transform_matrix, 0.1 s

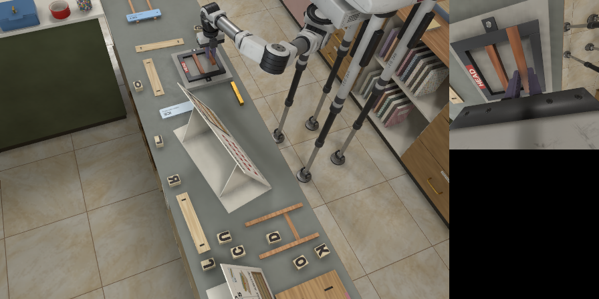R 630 -206 69, 0 -1 -100, -100 8 0, 16. Base. Camera 1160 896 1212, -27 -46 -84, -89 45 4
matrix: -0.081 -0.997 -0.002 0.630 -0.997 0.081 -0.007 -0.206 0.007 0.001 -1.000 0.069; gripper: 0.016
base: 0.000 0.000 0.000

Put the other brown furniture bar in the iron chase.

matrix: -0.082 -0.997 -0.005 0.629 -0.997 0.082 -0.004 -0.190 0.004 0.005 -1.000 0.063; gripper: 0.010
